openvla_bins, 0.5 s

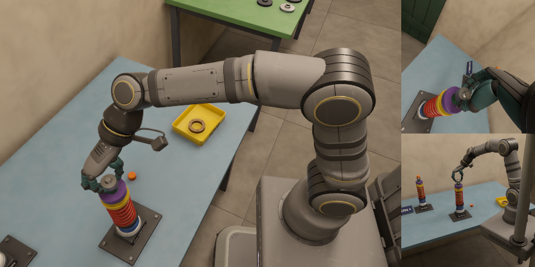R -191 101 595, -4 60 80, -75 51 -42, 25, tips 13 17 105, 20 54 105, 5 56 105. Base. Camera 852, 4 -60 -80

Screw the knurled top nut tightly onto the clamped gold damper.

127 127 129 123 223 253 33 128 128 128 128 128 128 128 128 128 128 128 128
